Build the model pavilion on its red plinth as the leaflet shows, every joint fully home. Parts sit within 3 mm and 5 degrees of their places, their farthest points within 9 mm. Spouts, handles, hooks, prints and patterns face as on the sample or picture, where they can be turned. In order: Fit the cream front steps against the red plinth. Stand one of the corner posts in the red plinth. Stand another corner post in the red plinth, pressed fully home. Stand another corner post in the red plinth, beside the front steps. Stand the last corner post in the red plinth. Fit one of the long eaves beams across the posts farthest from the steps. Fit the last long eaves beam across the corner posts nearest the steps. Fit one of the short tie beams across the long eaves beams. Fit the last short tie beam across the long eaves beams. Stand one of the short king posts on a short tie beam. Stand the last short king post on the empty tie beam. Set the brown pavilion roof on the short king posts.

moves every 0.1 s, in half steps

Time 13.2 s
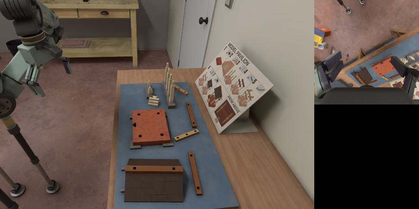C540 R417596390508600503543494590120e387579464

hold
R500494500
R500482500e500482500
R500470500e500468500
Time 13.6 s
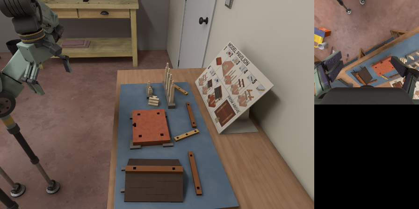C540 R417593390508600503543494590120e387578464

R500468500e500464503
R500482500e502480501
hold
hold
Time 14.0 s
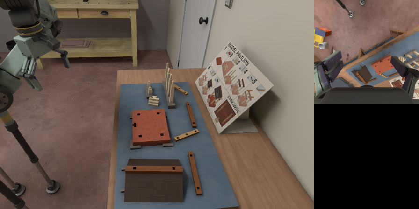C540 R417590390508600503543494590120e388573464

B501500500
B508500501
B522501503
B537502506
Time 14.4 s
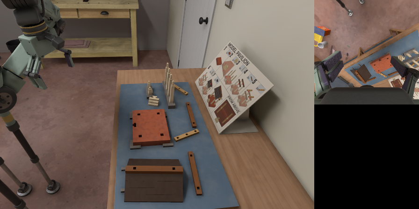C540 R423590392509600503543494590120e391573465

B550502508
B556502509
B558503509
B554503508
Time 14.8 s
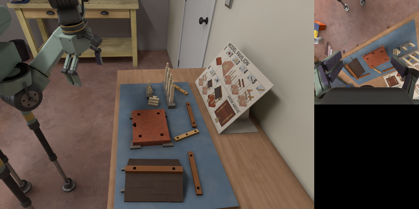C540 R447590398508600503540494591120e412573470

B546502507
B533501505
B518501503
hold
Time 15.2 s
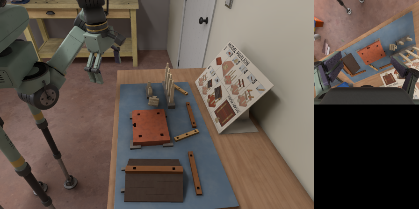C540 R460590401508600503539494592120e427573473

hold
hold
hold
hold
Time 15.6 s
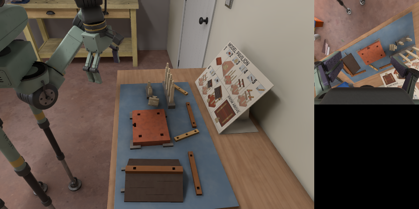C540 R459590401508600503539494592120e426573473

hold
R506500508500506500500e497502503
R517502517502516501500e492502506
R536504535502534504500e488506511
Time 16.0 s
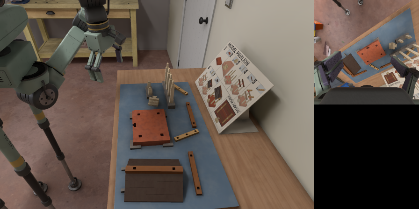C540 R462590404508600503546494588120e425573474

R550512552502550504460e487514518
R558536561502556504460e498536527
R559558560502556504460e506550531
R558574559502556504460e498548530
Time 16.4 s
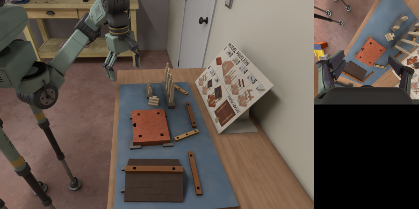C540 R474599416505600501578496562106e425580479

R553576555503552503460e488536527
R552578553502552501500e487532525
R553580555500552503500e485526521
R555580556500552503500e493530518
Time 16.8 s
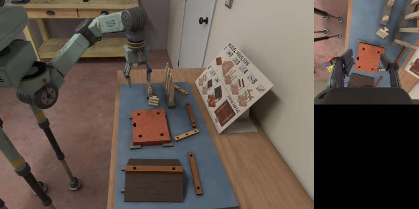C540 R485616428502600501596498529070e423587484

R555580556502552501500e496528515
R555580556502554501500e504538514
R552578553500550503500e505532509
R547582544499544502500e504526508
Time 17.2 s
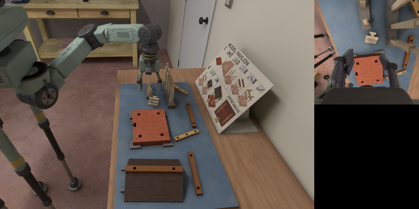C540 R497633439500600500600500492070e423594487

R537582536500536500500e502530510
R521562522500520500500
R508538506500508500500
R501518498
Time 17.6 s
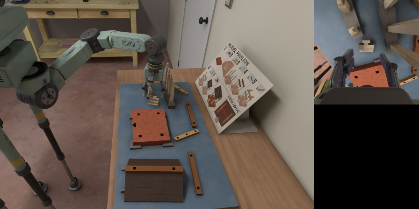C540 R500645443499600500598501478070e424600488

R500508500
R500504500
R500502500
hold
hold
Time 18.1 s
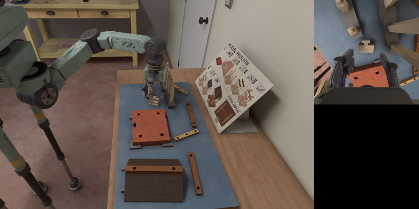C540 R501646443499600500598500478070e424600489

R499520502
R499542502500500497500
R499552502
R500548500
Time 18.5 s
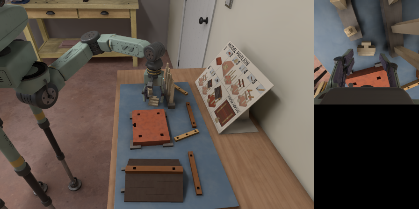C540 R500653443501600500598499478070e423604490

R498536499
R498522499500500500464
R500510500
hold
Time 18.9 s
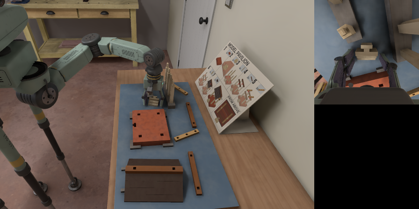C540 R500658443501600500598499478066e423606491

hold
R500500500
hold
hold
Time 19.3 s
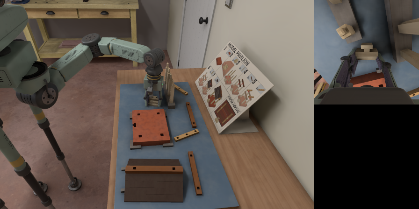C540 R500658443501600500598499478050e423606491

hold
hold
R495486493500504500500
R490470484500514500500
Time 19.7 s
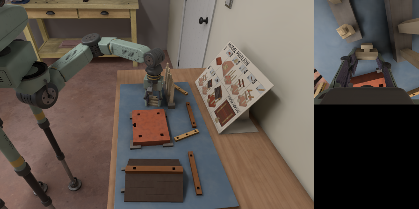C540 R500657443501600500597499477049e423606491

R475450461500532500500
R462442440502548501500
R455458429502558501500
R452482426499562502500
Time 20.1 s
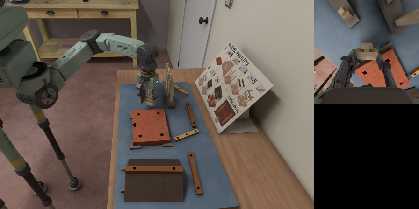C540 R493647431501600501585500448049e424601489

R451496425499564502500
R450498422499566502500e514478486
R450500422500564503500e517470483
R452500423500562500500
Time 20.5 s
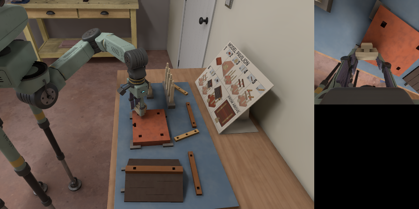C540 R482646415500600500551500414049e428598486

R455502426500560500500
R455504432499558502500
R468508450499540502500
R483510473499522502500
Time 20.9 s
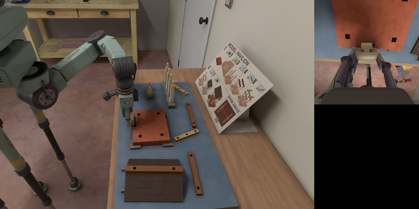C540 R473647401501600500515500401049e435600482

R493510489
R497508497
R500506500
R502504501
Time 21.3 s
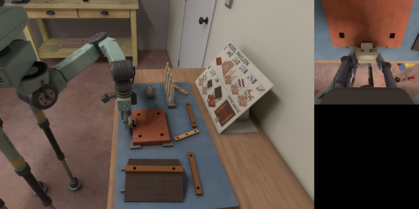C540 R472649400500600500511500401049e436601482

hold
R500502500
hold
hold
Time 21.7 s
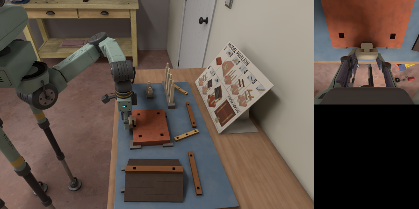C540 R472650400500600500511500401049e436601482

hold
R498504499
R498508499
R498516499
R500522500
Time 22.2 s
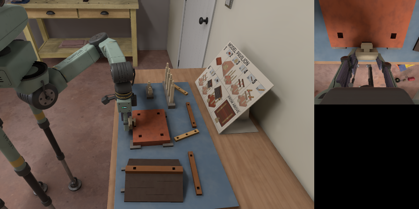C540 R472651400500600500511500401049e436602482

R500528500
R500534500
R499538502
R499540502499502504500
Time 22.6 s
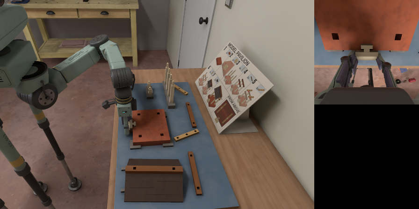C540 R472657400501600500511500401049e436605483

R500532500
R500526500501500506500
R500528500
hold
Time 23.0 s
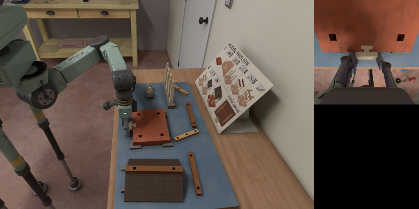C540 R472658400499600500511500401049e437606483

hold
R500514500500500503500
R500504500500500500500
R500502500
R500500500500500500512
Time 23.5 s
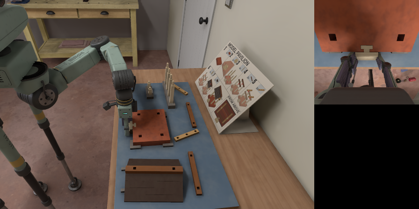C540 R472658400499600500511500401049e436606483

hold
R500498500
hold
hold
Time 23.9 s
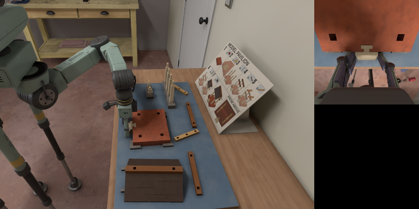C540 R472658400499600500511500401061e436606483

hold
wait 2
R500488500
R500472500
R502444501
